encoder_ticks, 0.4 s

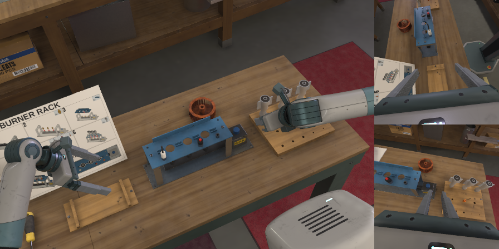R joints 91 57 -86 136 -124 85 78, 593 -253 199, 63 2 -78, 3 -100 0, 31. L joints 72 54 -55 89 108 -91 125, 632 297 196, 0 -56 -83, -100 0 0, 120. Torso joints 658. Base. Camera -32 235 1162, 58 -21 -78, -41 -91 -6
3087,2697,1072,3593,640,3010,2938,31,2868,2665,1419,3060,3274,1015,3469,120,658,0,0,2048

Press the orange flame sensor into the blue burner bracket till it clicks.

3006,2890,1031,3528,582,2794,2759,31,2869,2664,1418,3059,3274,1014,3469,120,658,0,0,2048
